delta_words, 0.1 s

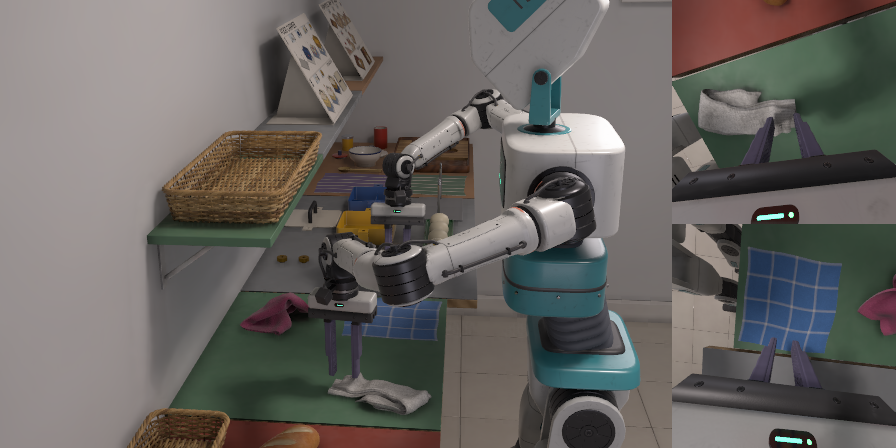R 132 806 1979, -2 98 -17, -99 1 16, 28. L -3 846 1559, 0 100 0, -96 0 28, 36. Base. Camera 892, -1 33 95, 100 2 0

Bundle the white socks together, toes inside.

R right 0 L down 6 near 1 tipaway 0 B500500500
